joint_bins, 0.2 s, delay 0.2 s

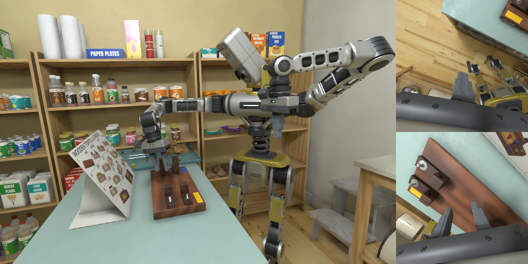R joints 92 46 -98 83 -77 82 23, 495 -231 126, -8 17 -98, 22 -96 -19, 40. L joints 141 45 -125 112 -57 83 25, 380 200 288, 0 0 -100, -48 -88 0, 0. Torso joints 462. Base. Camera 1051 383 439, -78 -59 -20, -59 80 -4

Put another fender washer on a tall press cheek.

128 159 128 138 129 131 150 92 128 128 128 128 128 128 128 0 128 128 128 128
